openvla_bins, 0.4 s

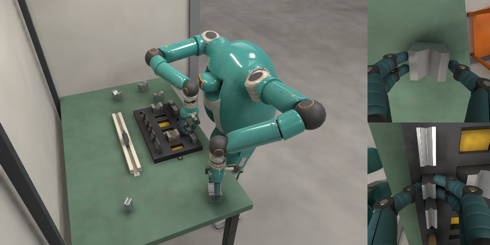R 24 37 1354, -3 79 61, -93 20 -31, 14, tips 0 -16 145, 12 15 146, -12 15 146. L 121 263 1077, 1 78 62, 1 62 -78, 63, tips 0 40 145, 12 -39 146, -12 -40 147. Base. Camera 926, -1 -78 -62

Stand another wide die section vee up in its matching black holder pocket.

128 127 127 128 128 128 52 128 109 134 128 146 132 128 144 132 128 129 129 128 128 128 81 128 124 127 128 131 128 128 133 128 128 128 128
